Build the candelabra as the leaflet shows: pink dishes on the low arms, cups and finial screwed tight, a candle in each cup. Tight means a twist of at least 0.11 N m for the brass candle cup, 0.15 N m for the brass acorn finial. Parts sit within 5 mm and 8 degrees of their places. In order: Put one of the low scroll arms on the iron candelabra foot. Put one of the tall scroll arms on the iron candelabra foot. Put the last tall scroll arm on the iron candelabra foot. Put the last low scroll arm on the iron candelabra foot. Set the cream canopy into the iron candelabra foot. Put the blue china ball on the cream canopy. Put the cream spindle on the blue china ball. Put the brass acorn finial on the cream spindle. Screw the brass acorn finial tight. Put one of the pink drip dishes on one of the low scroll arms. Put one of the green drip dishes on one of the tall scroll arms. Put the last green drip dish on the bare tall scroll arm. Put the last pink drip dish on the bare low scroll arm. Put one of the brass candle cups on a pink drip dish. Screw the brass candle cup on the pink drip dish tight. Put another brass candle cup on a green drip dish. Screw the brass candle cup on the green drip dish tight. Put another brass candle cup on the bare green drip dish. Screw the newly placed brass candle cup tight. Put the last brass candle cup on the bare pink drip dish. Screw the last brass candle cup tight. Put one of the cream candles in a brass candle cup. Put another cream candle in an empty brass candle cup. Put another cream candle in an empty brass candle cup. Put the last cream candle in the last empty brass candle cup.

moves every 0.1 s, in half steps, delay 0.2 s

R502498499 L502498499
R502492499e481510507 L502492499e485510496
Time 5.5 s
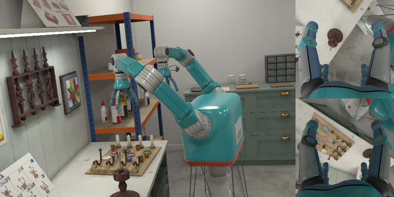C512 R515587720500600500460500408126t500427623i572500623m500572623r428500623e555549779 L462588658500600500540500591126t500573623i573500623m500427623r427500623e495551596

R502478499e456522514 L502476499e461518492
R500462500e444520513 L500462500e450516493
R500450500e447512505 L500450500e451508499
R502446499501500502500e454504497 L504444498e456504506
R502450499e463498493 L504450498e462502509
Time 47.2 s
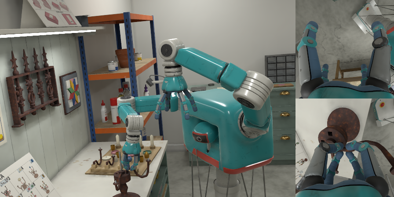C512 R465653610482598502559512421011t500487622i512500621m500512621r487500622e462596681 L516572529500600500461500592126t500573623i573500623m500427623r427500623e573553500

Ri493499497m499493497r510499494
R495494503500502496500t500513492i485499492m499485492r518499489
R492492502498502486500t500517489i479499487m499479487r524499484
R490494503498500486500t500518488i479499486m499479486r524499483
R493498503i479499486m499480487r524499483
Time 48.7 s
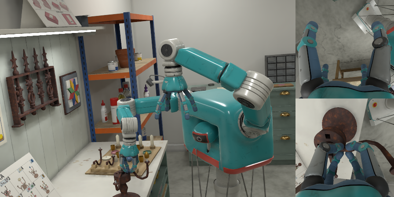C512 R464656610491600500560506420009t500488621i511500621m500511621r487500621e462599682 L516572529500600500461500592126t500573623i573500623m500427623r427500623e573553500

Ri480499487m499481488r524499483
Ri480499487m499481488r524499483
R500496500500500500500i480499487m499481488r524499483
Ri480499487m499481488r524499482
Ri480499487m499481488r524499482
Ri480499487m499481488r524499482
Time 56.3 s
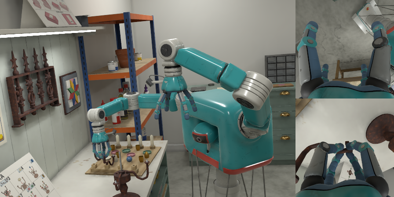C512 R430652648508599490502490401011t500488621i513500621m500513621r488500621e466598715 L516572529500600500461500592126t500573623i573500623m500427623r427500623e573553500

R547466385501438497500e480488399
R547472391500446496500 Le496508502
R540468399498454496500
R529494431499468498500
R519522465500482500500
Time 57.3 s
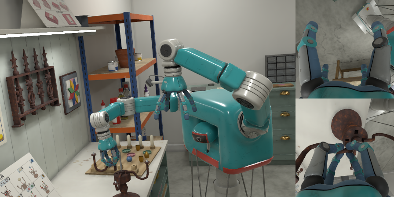C512 R445648613516599499561489421011t500488621i513500621m500513621r488500621e462596683 L516572529500600500461500592126t500573623i573500623m500427623r427500623e573553500

R502504499499502498500m501474482
R504506498m501474482
R505506497499500498500m501474482
R505506497501500497500m501474482
R504506498i474501481m501474482r524501483
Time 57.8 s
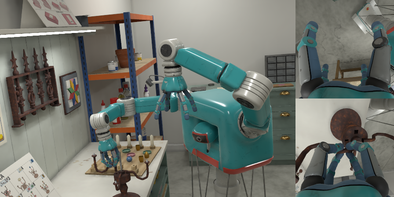C512 R445649613517598498560488421011t500488621i513500621m500513621r488500621e462598682 L516572529500600500461500592126t500573623i573500623m500427623r427500623e573553500

R503506501i474501481m501474482r524501483
R501504502i474501481m502474482r524501483
R501504502i474501481m502474482r524501483
R502506499i474501481m502474482r524501483
R502508499i474501481m502474482r524501483
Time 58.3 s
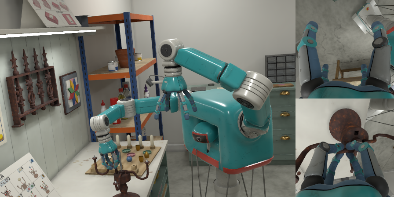C512 R446651613518598498560488421011t500488621i513500621m500513621r488500621e462599682 L516572529500600500461500592126t500573623i573500623m500427623r427500623e573553500

R503508501i474501481m502474482r524501483
R503508501i474501481m502474482r524501483
R503508501i474501481m502474482r524501483
R503508501i474501481m502474482r524501483
R503508501i474501481m502474482r524501483
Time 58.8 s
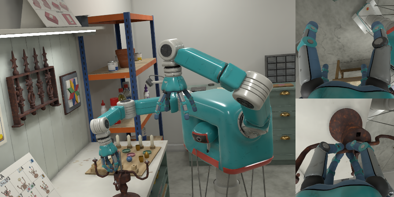C512 R446654612518598498560488421011t500488621i513500621m500513621r488500621e462600682 L516572529500600500461500592126t500573623i573500623m500427623r427500623e573553500

R503508501i474501481m502474481r524501483
R503506501i474501481m502474481r524501483
R503504501i474501481m502474482r524501483
R503504501i474501481m502474482r524501483
R503502501t500511494i482501489m501482489r517501490
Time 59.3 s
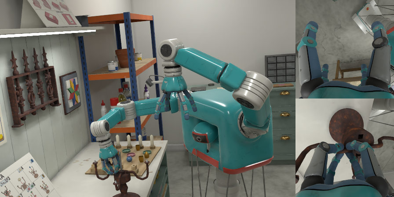C512 R446658612518598498560488421011t500488621i513500621m500513621r488500621e462602682 L516572529500600500461500592126t500573623i573500623m500427623r427500623e573553500

R503500501t500503499i495500498m500495498r504500498
Rt500499500i501500500m500501500r499500500
Rt500498500i503500500m500503500r498500500
R503500501t500498499i503500500m500503500r498500499
hold
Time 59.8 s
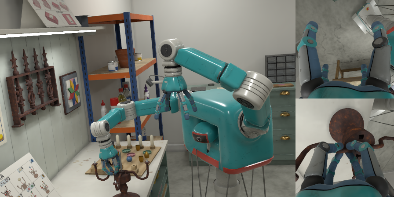C512 R445658612518598498560488421015t500486622i515500621m500515621r485500622e462602682 L516572529500600500461500592126t500573623i573500623m500427623r427500623e573553500

hold
R503472501500502500500t500494500i507500501m500507501r494500500
R501446506501506502500t500491501i510500501m500510501r493500501
R494434534500522504500t500492502m500509502r493500502
R488442568502538504500i505500501m500505501r495500502
R480476598502552504500
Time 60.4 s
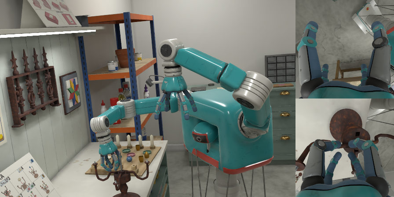C512 R445651613517598498556488418029t500479622i522500622m500522622r480500621e462600682 L516572529500600500461500592126t500573623i573500623m500427623r427500623e573553500

R477510615503560505500
R476528622500566504500r499500500e523498622
R476528622499568503500
R476530622499572503500
R476528620497574504500
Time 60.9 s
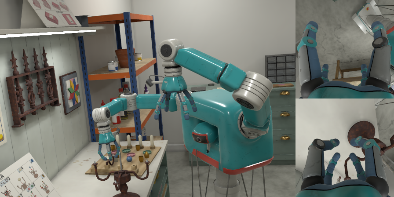C512 R439650642510599491507491401036t500476623i525500623m500525623r476500623e464596709 L516572529500600500461500592126t500573623i573500623m500427623r427500623e573553500

R476528620496572500500
R476528620493570499500
R476530620493568499500
R475528619493564499500
R477528615493556499500e545486547
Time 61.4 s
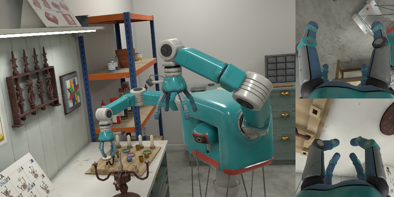C512 R431660678500599483438486423036t500476623i525500623m500525623r476500623e480595740 L516572529500600500461500592126t500573623i573500623m500427623r427500623e573553500

R479528603493548499500e537486536
R485534571495534498500
R495536536497520499500
R499522512
R499506503500502500500
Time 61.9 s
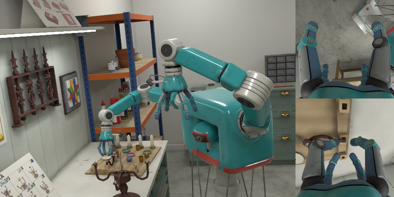C512 R426668700494598479414484452036t500476623i525500623m500525623r476500623e488593748 L516572529500600500461500592126t500573623i573500623m500427623r427500623e573552500

hold
hold
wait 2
R501498497
R501500497
hold
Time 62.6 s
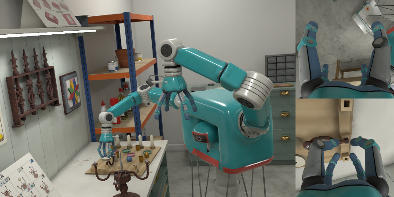C512 R426670701494598479413484454036t500476623i525500623m500525623r476500623e488594748 L516572529500600500461500592126t500573623i573500623m500427623r427500623e573553500

hold
hold
R504514500
R504532500t500504500i496500500m500497500r504500500
R503538501t500512500i489500500m500489500r512500500
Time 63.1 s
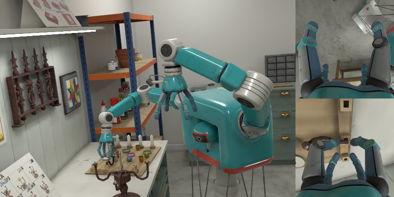C512 R426672700494598479413484454036t500476623i525500623m500525623r476500623e488595748 L516572529500600500461500592126t500573623i573500623m500427623r427500623e573552500

R500532500t500511500i489500500m500489500
R500518500t500502499i497500499m500497499r503500499
Rt500508497i488500495m500488495r512500495
Rt500513492i481500489m500481489r519500488
Rt500518490i476500485m500476486r525500485
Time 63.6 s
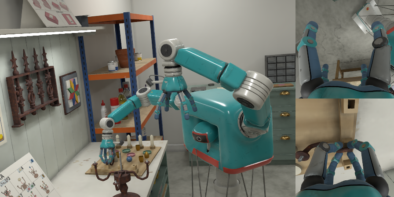C512 R426679700494598479413484454018t500484623i516500623m500517623r484500623e487599747 L516572529500600500461500592126t500573623i573500623m500427623r427500623e573553500

Ri478500487r522500486
Ri479500487m500480488
hold
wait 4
R503476501
R503456501
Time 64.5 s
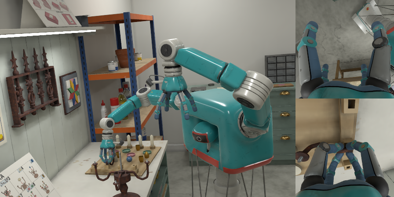C512 R426679700494597479413484454011t500488622i513500621m500513621r488500621e487599747 L516572529500600500461500592126t500573623i573500623m500427623r427500623e573553500

R506440490
R513436472500498500500
R525442437502496499500
R537454402502494499500
R543462386502494499500e470494470
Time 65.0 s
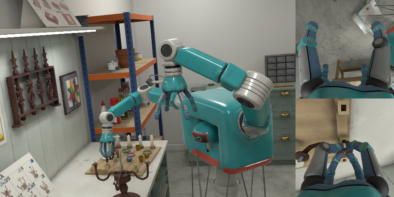C512 R427668697494597479413484454011t500488622i513500621m500513621r488500621e488594748 L516572529500600500461500592126t500573623i573500623m500427623r427500623e573553500

R545462385504494498500
R545460385504494498500
R545460385502492499500
R546460387503492501500
R543460386504492500500
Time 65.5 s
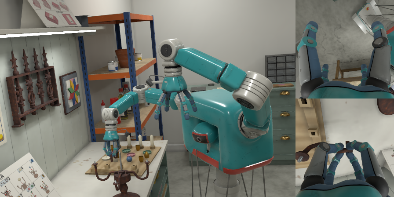C512 R438657668496598481416486448011t500488622i513500621m500513621r488500621e480593739 L516572529500600500461500592126t500573623i573500623m500427623r427500623e573553500

R543460386504494498500
R543462386502494499500e457496405
R543462391502494499500e464490402
R539468401502494499500e472490405
R527496432
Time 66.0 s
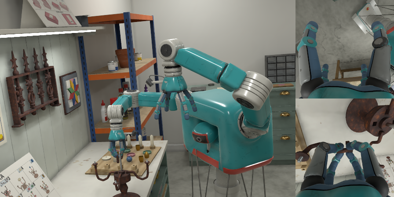C512 R451647634497599484420488442011t500488622i513500621m500513621r488500621e465593712 L516572529500600500461500592126t500573623i573500623m500427623r427500623e573553500

R514518464500498500500
R508518489
R504504498
hold
hold
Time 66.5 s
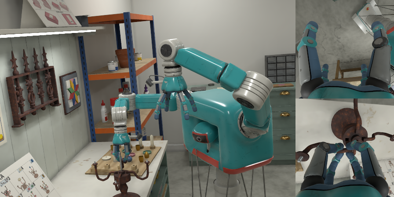C512 R456647621498599485421489440011t500488622i513500621m500513621r488500621e463595702 L516572529500600500461500592126t500573623i573500623m500427623r427500623e573553500

R501498502
R501502502
R502506499
R502508499497498499500
R500508500
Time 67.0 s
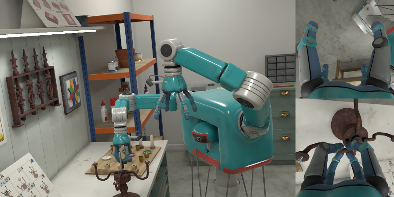C512 R456648621498599485421489440011t500488622i513500621m500513621r488500621e463596702 L516572529500600500461500592126t500573623i573500623m500427623r427500623e573553500

R500506500
R502504499
R503504501
R501506502
R501508502
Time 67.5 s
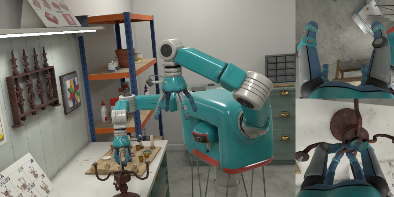C512 R456651620499599483421488439011t500488622i513500621m500513621r488500621e463597702 L516572529500600500461500592126t500573623i573500623m500427623r427500623e573553500

R502508499
R503508501
R503508501
R503508501
R503508501
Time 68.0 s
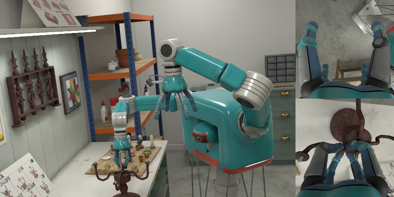C512 R456654621498599483421488439011t500488622i513500621m500513621r488500621e463599702 L516572529500600500461500592126t500573623i573500623m500427623r427500623e573553500

R501508502
R501508502
R501506502
R503504501
R503504501
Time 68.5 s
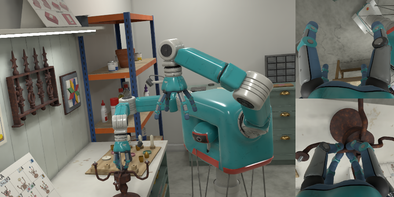C512 R456657621498599483421488439011t500488622i513500621m500513621r488500621e463600702 L516572529500600500461500592126t500573623i573500623m500427623r427500623e573553500

R503502501t500511494i485500491m500485492r515500492
Rt500503498i495500498m500495498r505500498
R501498502t500499500i501500500m500501500r499500500
Rt500498500i502500500m500502500r498500500
Rt500497500i503500500m500503500r497500500
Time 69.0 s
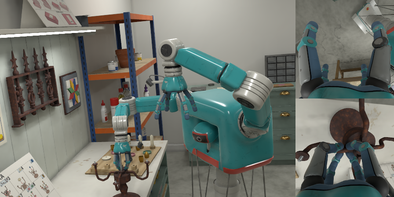C512 R456658620498599483421488439015t500486622i514500622m500514621r486500622e463601702 L516572529500600500461500592126t500573623i573500623m500427623r427500623e573553500

hold
Ri502500500m500502500r499500499
hold
hold
R502498499
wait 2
R503494501r499500500
R503472501t500490500i511500501m500512501r489500501
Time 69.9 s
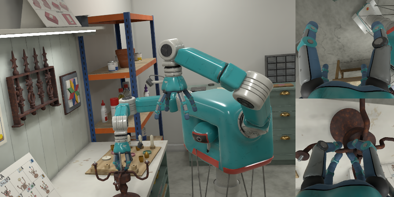C512 R456658621498599483421489439020t500483622i517500621m500517621r484500621e463601702 L516572529500600500461500592126t500573623i573500623m500427623r427500623e573553500

R500444504t500480501i520500502m500521502r480500502
R493420523501496502500t500476501i524500502m500524502r476500502
R488414550503492501500i518500501
R478446584504488500500r489500500
R469492610505488502500e530486590
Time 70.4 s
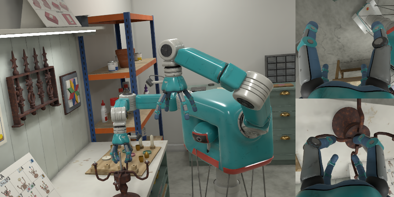C512 R455645624498599484423488438059t500463623i535500623m500536623r465500623e463596704 L516572529500600500461500592126t500573623i573500623m500427623r427500623e573553500

R465522621505488502500e538496597
R465532621505486502500t500499500e542498588
R464534619505484502500i501500500r499500500e545498580
R464534619504486500500e544500570
R464532619505486502500e545496561
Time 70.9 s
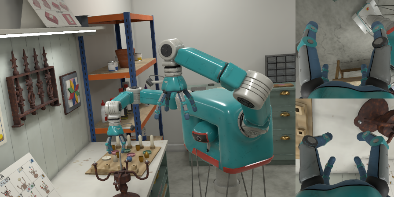C512 R445648657499599488432491427071t500458623i542500623m500542623r458500623e474591731 L516572529500600500461500592126t500573623i573500623m500427623r427500623e573553500

R465534621505484502500e542496551
R464534619507484501500e542494546
R463532617505484502500
R464534619505484502500
R465532621507484501500
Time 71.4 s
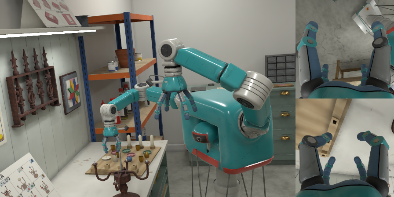C512 R435657687499600493442494419071t500457623i542500623m500542623r458500623e484590743 L516572529500600500461500592126t500573623i573500623m500427623r427500623e573553500

R464532619506484499500
R464534619504486500500
R464534619505486502500
R463532617505486502500
R465532612504488500500
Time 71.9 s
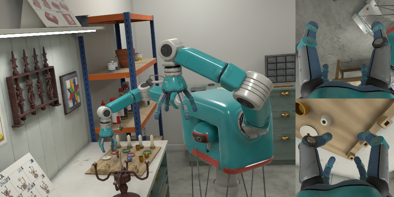C512 R425667720500600497454497411071t500457623i542500623m500542623r458500623e489591749 L516572529500600500461500592126t500573623i573500623m500427623r427500623e573553500

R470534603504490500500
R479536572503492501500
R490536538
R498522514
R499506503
